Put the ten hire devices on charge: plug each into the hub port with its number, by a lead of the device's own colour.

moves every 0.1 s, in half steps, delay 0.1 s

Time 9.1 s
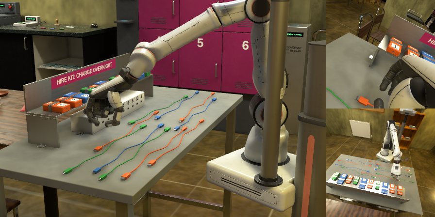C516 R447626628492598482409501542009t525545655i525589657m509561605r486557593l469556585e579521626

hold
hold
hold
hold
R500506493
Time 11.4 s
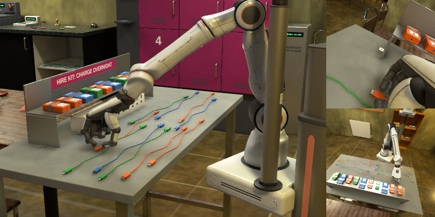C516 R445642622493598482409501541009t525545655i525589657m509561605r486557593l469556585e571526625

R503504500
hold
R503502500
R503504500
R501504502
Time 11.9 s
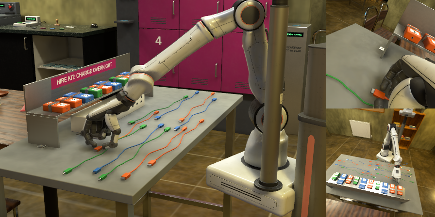C516 R445643622493598482409501541009t525545655i525589657m509561605r486557593l469556585e570526625

R500502500
R501502502i500500499
R503504500
hold
R501498502
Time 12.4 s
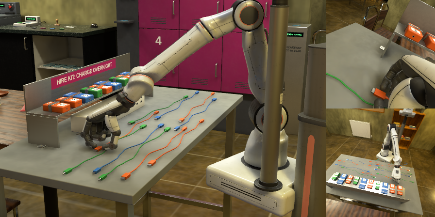C516 R445644622493598482409501541009t525545655i525589656m509561605r486557593l469556585e569526625

R501498502
Rt499499500
hold
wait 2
R500496503500498500500
R495496506501498502500
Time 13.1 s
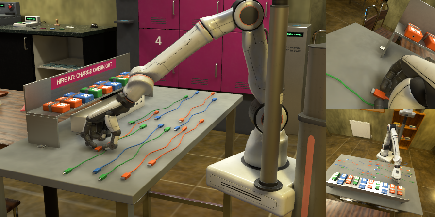C516 R445644622493598482409501541010t524544655i525589656m509561605r486557593l469556585e569526625

R495500506
R500504503
R503502500500500500500
Rt501501500
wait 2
R501498502t500505500i500496500
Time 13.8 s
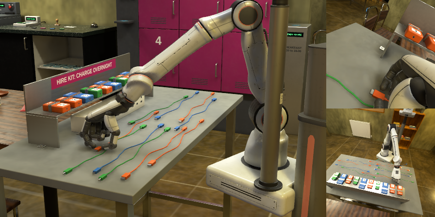C516 R444645623493598483408500540010t524544654i525589656m509561605r486557593l469556585e568526625

hold
Ri500496500
Rt500502500i500495500
Rt500502500
Rt500502500i500499500
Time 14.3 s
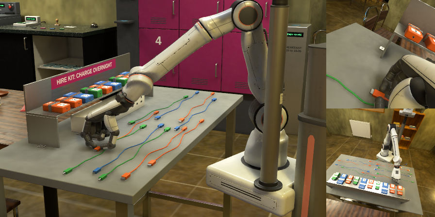C516 R444645623493598483409500540003t524549654i525584657m509561605r486557593l469556585e568526625

R502496499t500504498i501494497m500501499l501500499
R502488499t502514493i503485492m500500496r500501497l501500496
R502474499t503523488i505477486m500500495r500500496
R501452502t503524487i505476486m500500495r500500496l501501496
R502438503500502500500t503525486i505475485m500500495r499500496l501501496
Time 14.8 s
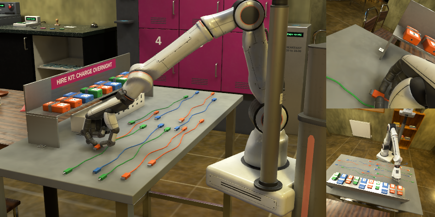C516 R444641622493598483409500540001t525550654i526583656m509562601r486557590l470556581e570526625

R508440519500516500500m500500496r499500496
R516452533500532500500m500500496r500501496l500501497
R522468548500546500500m500500496r500501496l500501497
R525480559500556500500m500500496r500501496l500501497
R528490566502562499500m500500496r500501496l500501497
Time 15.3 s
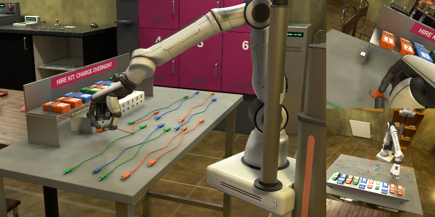C516 R447628631488598485423500563001t525550655i526582657m509562594r486558584l470558576e578524625

R529494568502564499500
R528496566502566499500m500501497r499502498l500501498
R527498569502566499500
R526502567503566498500m500502498r499502499
R524504569502566496500
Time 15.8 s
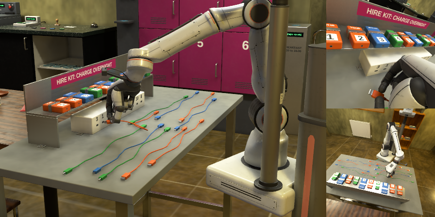C516 R454627649481598494472501596001t525550655i526582657m509563589r486559580l469559573e577524625

R523506570500566497500
R519510572502564499500
R512520572503562498500
R499532567502554496500
R479542549502534499500
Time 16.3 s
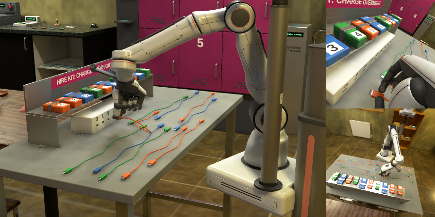C516 R459629667481598505526500597002t525550655i526582657m509564588r485560580l469559573e563528627

R464544533
R466532517
R475518513
R487504506
R498500501500500500500
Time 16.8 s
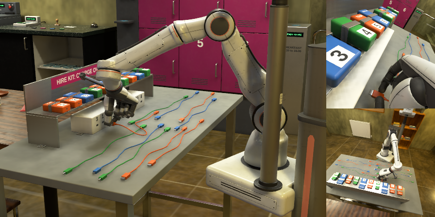C516 R451638676483598508540499592002t525550655i526582657m509564588r485560580l469559573e548535629

hold
hold
R498496501500504500500
R493494505499510498500
R491494504499512496500
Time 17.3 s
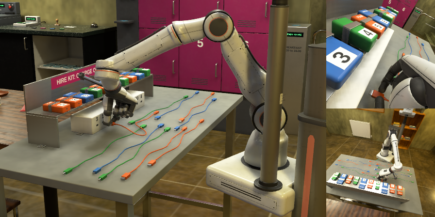C516 R450638676483598508541500591002t525550655i526582657m509564588r485560580l469559573e547536630

R492494503499510496500
R494496502499506498500
R495496503
R495498503
R495498503
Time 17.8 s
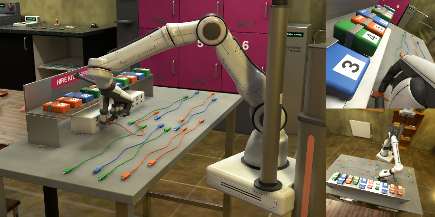C516 R448637677487599508548499588002t525550655i526582657m509564588r485560580l469559573e542539630

R497498502
R497498502
R497498502501500502500t505526486r500501499
hold
hold
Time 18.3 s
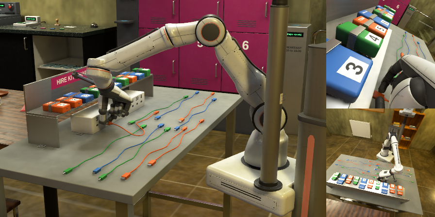C516 R447637677486599509548499588002t524550655i527582657m509564588r486561580l469559572e541540631

R498498501506500498500
R497498500511500495500
hold
hold
R498498504490500507500
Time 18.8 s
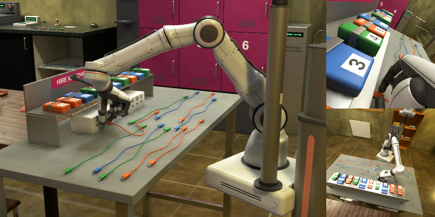C516 R447637677489598513548494587001t524550655i526582657m509564588r486561580l469559572e539541630

R499498506478500511500
R496496505484500509500
R497498502497500502500
R496498501506500498500
R497498500509500496500
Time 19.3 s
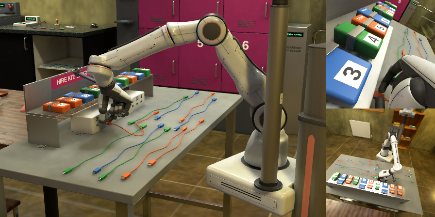C516 R446637677484599505549503587001t524550655i526582657m509564588r486561580l469559572e542539631

hold
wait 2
Rt505519490i503481489
R500498500t502507497i501493497
Rt500499500i500501500
Rt500498500
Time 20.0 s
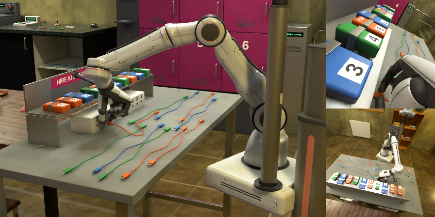C516 R446637677486599508549500587001t524550655i527582657m509564588r486561580l469559572e541540631

Rt500497500i500503500
R504500499500498500500t500497500i500503500
R517500496501492502500t500496500i499505500m500499504r500499502l500499502
R527498490501488502500m500499508r500498506l500499505
R528500488501488502500t501499500i499502500m500499508r500498505l500498505
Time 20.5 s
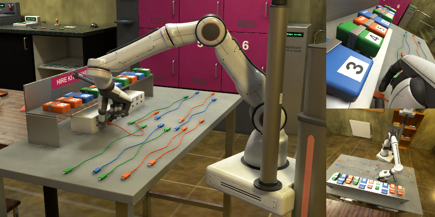C516 R447638677485599508547499588007t524547655i526586657m509564589r486560580l469559573e542539630

R525504490501490502500m500500509r500498509l501497508
R517506493m500500508l501498506
R510504497m500499507r500499507l501501504
R504502499r500500503l501500503
Rr500500502
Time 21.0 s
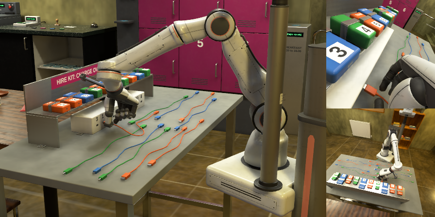C516 R452639675484598508540499592008t525546655i525588657m509562603r486557591l469556582e548535629

Rm500500501r500500501
hold
Rt500503500i500496500
R503500500t500505500i500494500
hold
Rt500503500i501494499
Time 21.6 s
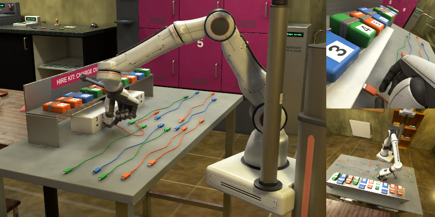C516 R452639675484598508540499592004t525548655i525585657m509562605r486557594l470556584e548535629

Rt500503500i501494500
Ri501494500
Rt500504500i500495500
R498496501t500504499i500496499
R495494503t500504500
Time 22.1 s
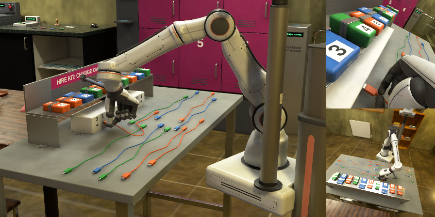C516 R452639675484598508540499591000t525553655i527577657m509562605r486557594l470556584e548535629

R493494505t500505500i500499500
R492494506t501503498i501495498
R490494507t501503498i501494497m500500498r500500498l500500498
R489496508t501503498m500500497r500500497
R489496505i501493497l501500498
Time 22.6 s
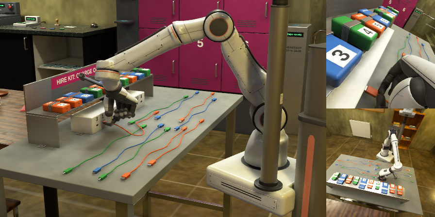C516 R451638676484598508541499591000t523556655i526576658m509562604r486557593l470556583e547536630

Rt502505498m500500497r500501498l501500498
R494498502500498500500
Rt502506497i502492496m500500498r500501498l500501498
hold
R498498501t501503498i501496497m499500500r499500500l501500500
R500498500t500498499i499503498m499500503r500500503l500500502
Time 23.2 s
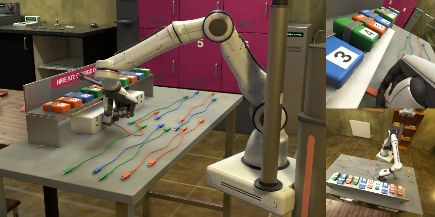C516 R450638676484598508540499591000t524556655i527575658m509562600r486558589l470557580e547536630

R500498500t500494500i498508499r500499504l500499504
Rt500493501i499509500m500500503r500500503l500500503
Rt500495501i499508501m500500503r500499502
Ri500503500r500500501l501500501
hold
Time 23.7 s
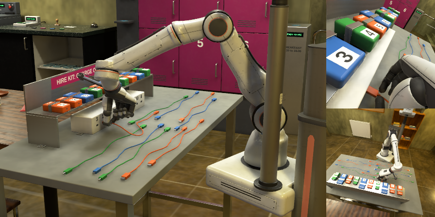C516 R450638676484598508540499592002t524550655i525584657m509562604r486557593l470556584e547536630

Ri500499500
R506490498t500495500i499504500
R510476497
R524460493500504500500
R547450486500512500500
R562456488500528500500
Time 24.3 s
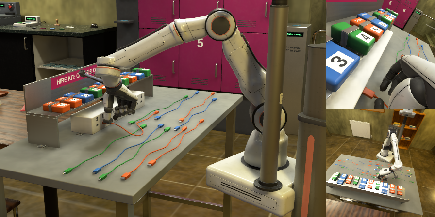C516 R452634675484598508541499591009t524545655i525589657m509562606r486557594l470556585e550534629

R567472494500550500500
R564488501500562500500
R562496505499566498500
R561498506499566498500
R559500507499568498500
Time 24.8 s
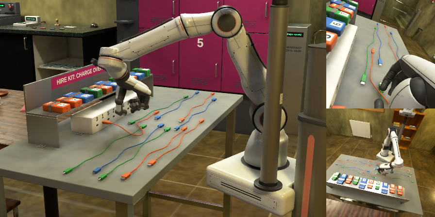C516 R469627674487598515576500565010t524544655i525589657m509562606r486557594l470556585e553532629

R555500508499566498500
R554502511499566498500
R554506511499566498500
R556510509498568497500
R553512509499562498500
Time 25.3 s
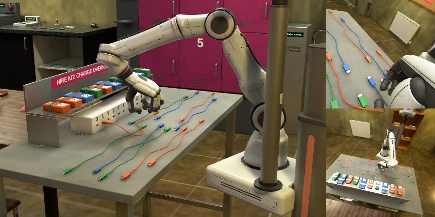C516 R484627676498598519600500509010t524544655i525589657m509562606r486557594l470556585e549535635

R549518510499556498500
R539524507499546498500
R525528504497530500500
R514522502498514501500
hold
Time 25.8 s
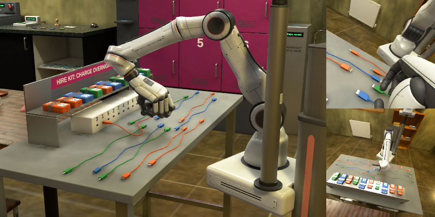C516 R495632678507598518594499465010t524544655i525589657m509562606r486557594l470556585e549536641

R504498499500500500500
hold
hold
R503502508
R507506517
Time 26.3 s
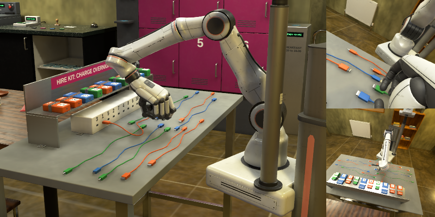C516 R496634678508598517592499462010t524544655i525589657m509562606r486557594l470556585e549536641

R511512529500502500500
R513518532
R510526527500502500500
R508532514
R505530507
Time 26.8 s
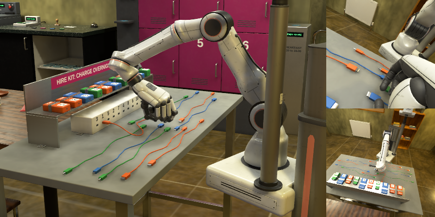C516 R498640685508598517592499460010t524544655i525589657m509562606r486557594l470556585e548537645

R503520500
R502508499
R502502499
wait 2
Rt500508500i500495500
hold
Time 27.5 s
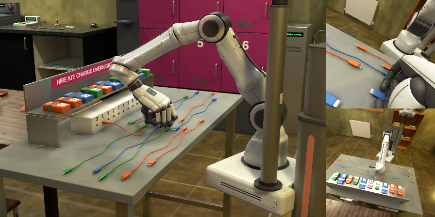C516 R498644685508598517592499460010t524544655i525589657m509562606r486557594l470556585e546539645

R503498500i501495500
Ri501495500
Rt502506496i502491496m500500498r500500498l500500498
Rt503515491i503483490m500500495r500500496l500500496
Rt504524486i505477485r500500496l501500496
